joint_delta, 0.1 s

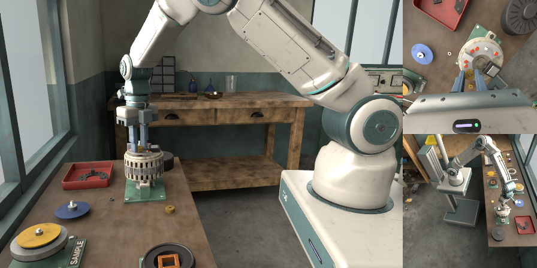R joints -6 45 -45 94 38 57 169, 559 -224 152, 0 1 -100, -65 -76 -1, 23. Torso joints 524. Base. Camera 367 554 412, 2 -96 -27, -100 -2 2

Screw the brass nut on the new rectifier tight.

R499503498496502504512478 B500500500
